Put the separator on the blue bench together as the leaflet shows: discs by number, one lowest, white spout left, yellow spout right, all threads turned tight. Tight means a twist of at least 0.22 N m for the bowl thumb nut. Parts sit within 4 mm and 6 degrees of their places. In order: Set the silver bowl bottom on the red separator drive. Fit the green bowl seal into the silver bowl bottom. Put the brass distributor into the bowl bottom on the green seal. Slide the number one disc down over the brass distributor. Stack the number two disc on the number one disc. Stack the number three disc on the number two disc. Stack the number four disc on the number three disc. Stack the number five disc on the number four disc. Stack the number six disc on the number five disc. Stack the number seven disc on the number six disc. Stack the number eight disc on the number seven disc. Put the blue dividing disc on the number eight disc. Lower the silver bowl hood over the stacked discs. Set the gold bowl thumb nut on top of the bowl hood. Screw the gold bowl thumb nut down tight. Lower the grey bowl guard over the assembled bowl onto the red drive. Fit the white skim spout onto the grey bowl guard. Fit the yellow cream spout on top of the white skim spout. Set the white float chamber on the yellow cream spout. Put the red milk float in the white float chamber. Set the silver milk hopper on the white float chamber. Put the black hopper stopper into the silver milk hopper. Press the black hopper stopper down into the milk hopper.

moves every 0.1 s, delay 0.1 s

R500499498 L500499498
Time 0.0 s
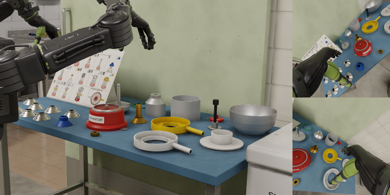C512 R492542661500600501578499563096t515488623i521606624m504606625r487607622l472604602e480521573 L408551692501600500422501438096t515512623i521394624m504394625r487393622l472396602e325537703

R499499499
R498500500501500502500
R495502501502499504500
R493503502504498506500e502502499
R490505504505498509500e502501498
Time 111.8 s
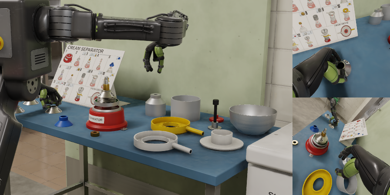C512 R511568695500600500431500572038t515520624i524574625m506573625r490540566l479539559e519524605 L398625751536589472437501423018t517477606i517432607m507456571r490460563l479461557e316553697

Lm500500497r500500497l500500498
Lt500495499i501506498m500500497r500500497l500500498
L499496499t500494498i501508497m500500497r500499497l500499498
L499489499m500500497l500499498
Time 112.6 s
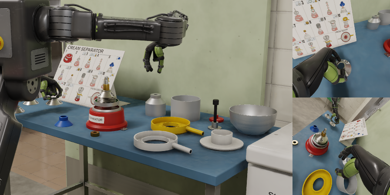C512 R511568695500600500431500572038t515520624i524574625m506573625r490540566l479539559e519524605 L400612750536589472437502422017t517476607i517432608m507456564r490459557l478459552e313546698

L539465466500500501500t499496498i501506498r499499500e513463513
L542467464i501507497m500499499e518468511
L542468464t499495498i501508497r500499499e522476509
L541468464t500494498e523481507
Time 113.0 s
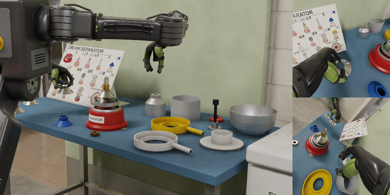C512 R511568695500600500431500572038t515520624i524574625m506573625r490540566l479539559e519524605 L417597735536589472436501423018t517476607i517432608m507455563r490458557l478458551e316531703

L541467463i501509496e526485506
L541467464t500493497
L542466464
L541466464t500494497i502508497
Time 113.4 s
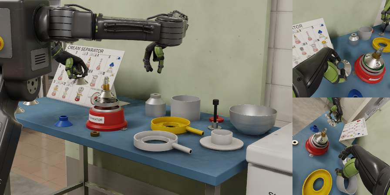C512 R511568695500600500431500572038t515520624i524574625m506573625r490540566l479539559e519524605 L436583720536589472436501423018t517476607i517432608m507455563r490457556l478458551e327524706

L541467464t499495497i501507497e537487501
L541467464500501499500t500496498e540484498
L539470465t499498498i500505498e539486496
L535477468m500501501r500500501e537490494
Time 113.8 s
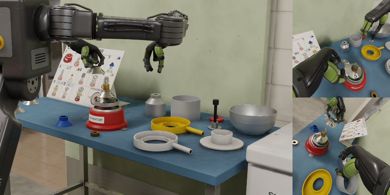C512 R511568695500600500431500572038t515520624i524574625m506573625r490540566l479539559e519524605 L455569704536589471436501424018t517476607i517432608m507455563r490457556l478458551e343518706

L526493477l501500501e529497494
L512518489i501505498m500501502e518511496
L502527497
L498521500
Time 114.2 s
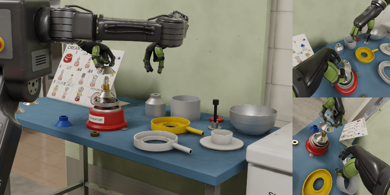C512 R511568694500600500431500572038t515520624i524574625m506573625r490540566l479539559e519525605 L464571696536589471435501424017t517476606i517431608m507456565r490457557l479458552e355517704

L498512500500500499500
L498507499
hold
L499500499
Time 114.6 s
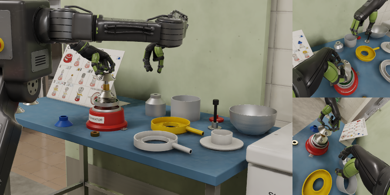C512 R511568695500600500431500572038t515520624i524574625m506573625r490540566l479539559e519525606 L464576696536588471435501424017t517476606i517431608m507456565r490457557l479458552e355522704

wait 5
L498498499
hold
hold
hold
L498504499
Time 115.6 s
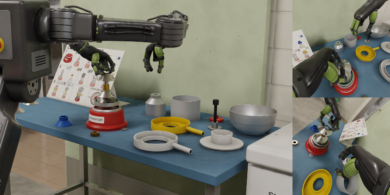C512 R511568695500600500431500572038t515520624i524574625m506573625r490540566l479539559e519525606 L464576696536588471435501424017t517476606i517431608m507456565r490457557l479458552e355522704

L498509499500500499500
L498515499
L499518499500499499500
L499517498
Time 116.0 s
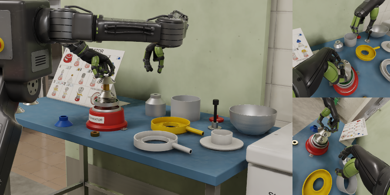C512 R511568695500600500431500572038t515520624i524574625m506573625r490540566l479539559e519525606 L464581696537588471435502424017t517476606i517431608m507456565r490457557l479458552e355525704

L499514498
L499513499
L498514500
L498511500
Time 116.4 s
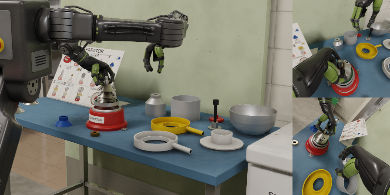C512 R511568695500600500431500572038t515520624i524574625m506573625r490540566l479539559e519525606 L464588696538588471436502423017t517476606i517431608m507456565r490457557l479458552e355531703

L499507499
Le504500499
L499500499
hold
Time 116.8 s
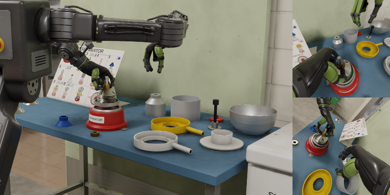C512 R511568695500600500431500572038t515520624i524574625m506573625r490540566l479539559e519525606 L464592696538588471436502423017t517476606i517431608m507456565r490457557l479458552e355533703

hold
L498498499t500499499i501504498r500500501
L498497499t500499500i500501500r500501500
L499496499t500501500i500499500r500500499
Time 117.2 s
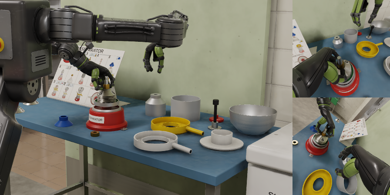C512 R511568695500600500431500572038t515520624i524574625m506573625r490540566l479539559e519525606 L464592696538588471436502423017t517476606i517431608m507456565r490457558l479458552e355533703

L499496499t499503500i499496500r500500499
L499492499t499505500i499495500
L499486499i499495500m500501504r500502503l500501502
L498473499m500500506r500503504l501503503
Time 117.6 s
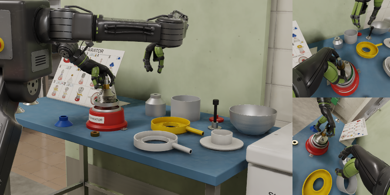C512 R511568695500600500431500572038t515520624i524574625m506573625r490540566l479539559e519525606 L464589696538588471436502423023t516480606i516427608m507456565r490458557l479458552e355532703

L497464500t500502500i500497500m500500506r500501506l501502504e498473503
L493468502m500500505r500500504l500502503
L487480505500499500500r500499503l500500502
L474495512500498500500r500500502l500500502
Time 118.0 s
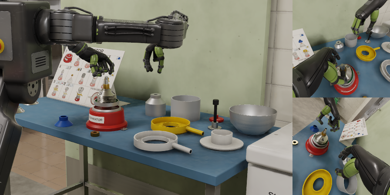C512 R511568695500600500431500572038t515520624i524574625m506573625r490540566l479539559e519526606 L462577697538588471436502423027t516482607i516424608m507457573r490460563l479461557e353523704

L461509519500497500500r500500502
L452516523500497500500l500500502e456507504
L448517525500497500500r500500501e454506501
L447518525500497501500e453506498
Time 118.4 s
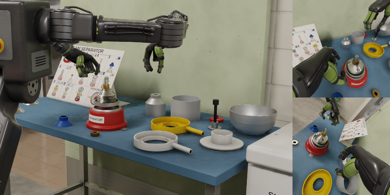C512 R511568695500600500431500572038t515520624i524574625m506573625r490540566l479539559e519525606 L445581706539588473440502420027t516482607i516423608m507457574r490460565l479461559e338524706

L448518524500497501500m500500501e454506495
L448518524500496500500e455504492
L448517525500496500500e458501490
L447517525500497501500e460500488
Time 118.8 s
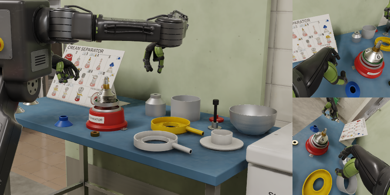C512 R511568695500600500431500572038t515520624i524574625m506573625r490540566l479539559e519525605 L422589717540588475444502417027t516482607i516423608m507457574r490460566l478461559e317527704

L447518525500497501500e463497487
L448517525500497500500e469497487
L449517525500496500500e472494487
L448518525500496501500
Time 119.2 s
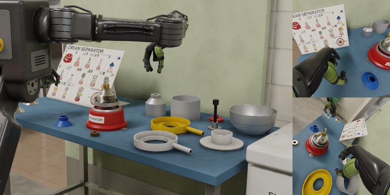C512 R511568695500600500431500572038t515520624i524574625m506573625r490540566l479539559e519525605 L399597728541588477448502414027t516482607i516423608m507457575r490460566l478461559e301526698

L449517524500497501500
L452516522500497500500e485495491
L455514521500497500500e485506490
L455515521499498500500e481521485
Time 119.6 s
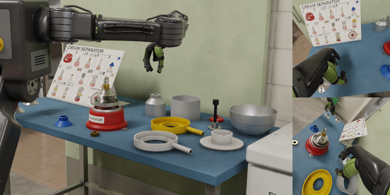C512 R511568695500600500431500572038t515520624i524574625m506573625r490540566l479539559e519525606 L378605739541589480453502412027t516482607i516423608m507457575r490460566l478461559e292523693

L453516522500498500500e480530482
L457517519500498500500e485528483
L467518514500498500500e493523489
L481516509e500515496
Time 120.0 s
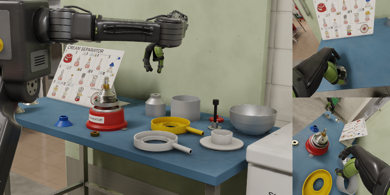C512 R511568695500600500431500572038t515520624i524574625m506573625r490540566l479539559e519525606 L359612748542589481457501410027t516482607i516423608m507457575r490460566l478461559e284533686

L493515503501499500500
L500509500
L501505499
hold
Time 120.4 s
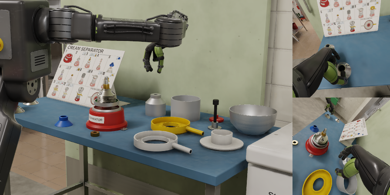C512 R511568695500600500431500572038t515520624i524574625m506573625r490540566l479539559e519525606 L355618750542589482459501409027t516482607i516423608m507457575r490460566l478461559e284539685

hold
L499499499
hold
L500501499
L500506499
L500511499
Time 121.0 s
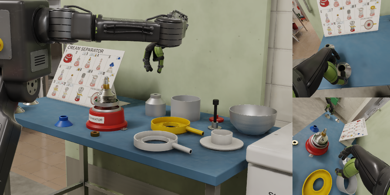C512 R511568695500600500431500572038t515520624i524574625m506573625r490540566l479539559e519525606 L355619750542589482459501409027t516482607i516423608m507457575r490460566l478461559e284539685

L500513499
L500511499
L500506499
hold
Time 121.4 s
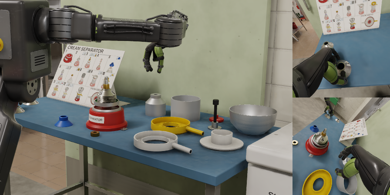C512 R511568695500600500431500572038t515520624i524574625m506573625r490540566l479539559e519525606 L356624750542589482458501409027t516482607i516423608m507457575r490460566l478461559e286543685

hold
Lt501495500i501505500
hold
Li500505500
Lt500498500i500506500
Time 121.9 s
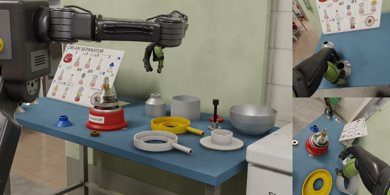C512 R511568695500600500431500572038t515520624i524574625m506573625r490540566l479539559e519525606 L356625750542589482458501409022t517479607i517427608m507457575r490460566l478461559e286544685

Li500505500
Lt500499500i501506500
Lt500499499i501502499
Lt500495498i501504497m500500497r500500498l500499498
